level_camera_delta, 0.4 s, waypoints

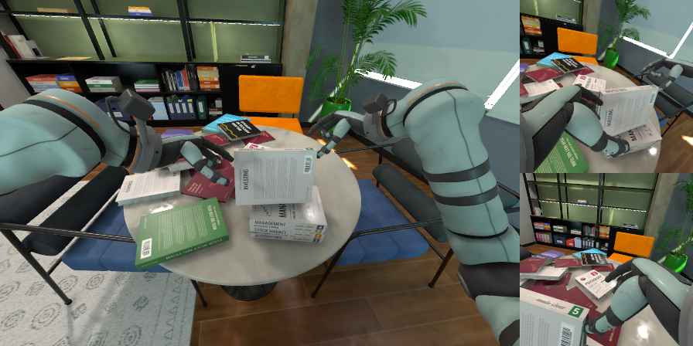R 132 196 375, -66 74 12, 2 -14 99, 47, tips 8 -4 103, 13 76 106, 5 37 63. L -53 196 259, 82 57 -9, -1 -14 -99, 47, tips 13 -3 104, 9 -88 102, 5 -37 62. Base. Head -4 15. Camera 1158, 2 62 79, 100 -3 0

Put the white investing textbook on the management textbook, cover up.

R495500499500502501490t521509500m500500500 L506499498500503499490t501500500i510520504m500500500 B500500500 E501500
